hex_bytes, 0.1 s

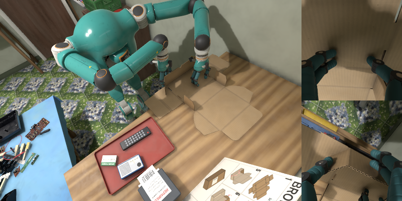R -13 641 594, 3 100 -4, 35 3 94, 74, tips 0 -46 145, 12 45 147, -12 44 147. L 192 682 594, 7 99 -13, 81 2 59, 60, tips 0 39 146, 12 -38 147, -12 -38 147. Base. Camera 1523, -13 81 57, 99 16 0

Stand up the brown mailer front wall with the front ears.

7C98097FF8087FE6E39318008108018007E18008007DD80080080080080080080086D800800800800800800800800800800800800
